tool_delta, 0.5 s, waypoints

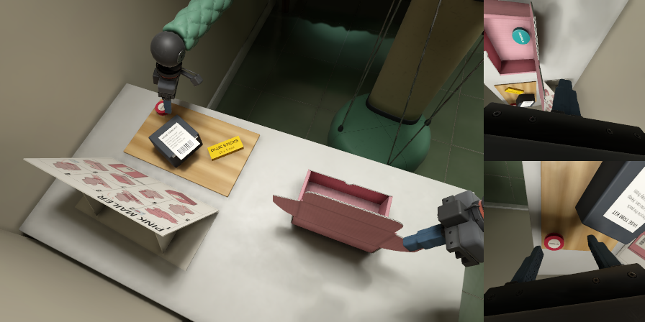R -299 757 617, -26 96 0, -7 -2 -100, 76. L 259 591 116, -60 80 -10, -36 -37 -85, 0. Base. Camera 1671, -8 89 45, 100 9 0

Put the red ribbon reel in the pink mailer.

R450463547507500515500 L500500500500500500501 B500500500
